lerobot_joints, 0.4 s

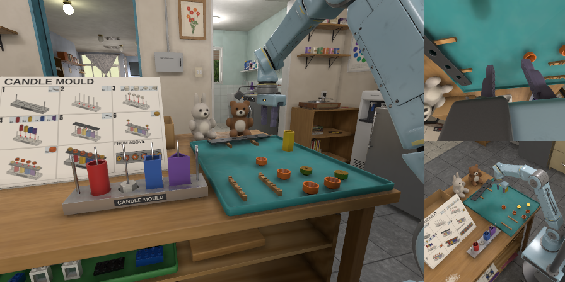R joints 1 27 -1 85 -22 80 61, 593 -12 121, -1 1 -100, -100 -7 1, 43. Torso joints 350. Base. Camera -26 321 232, 94 -23 -25, -24 -97 -1
{"j1.pos": 0.9, "j2.pos": 27.5, "j3.pos": -0.8, "j4.pos": 85.4, "j5.pos": -21.7, "j6.pos": 79.9, "j7.pos": 61.2, "grip.pos": 60, "t1.pos": 350.0, "forward.pos": 0.0, "left.pos": 0.0, "turn_left.pos": 0.0}

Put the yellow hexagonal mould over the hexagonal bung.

{"j1.pos": 8.6, "j2.pos": 32.6, "j3.pos": -0.7, "j4.pos": 78.1, "j5.pos": -22.8, "j6.pos": 82.2, "j7.pos": 56.3, "grip.pos": 60, "t1.pos": 349.2, "forward.pos": 0.0, "left.pos": -0.2, "turn_left.pos": 0.0}
